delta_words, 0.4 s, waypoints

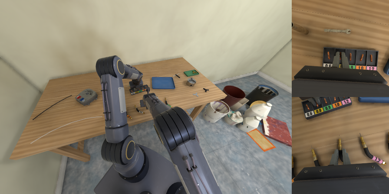R 9 637 468, -7 88 46, 99 0 15, 12. L -95 637 652, -13 94 32, 93 1 37, 5. Camera 656, 0 76 65, 100 0 0

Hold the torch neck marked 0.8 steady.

R up 10 tipaway 0 close 12 L up 10 close 5
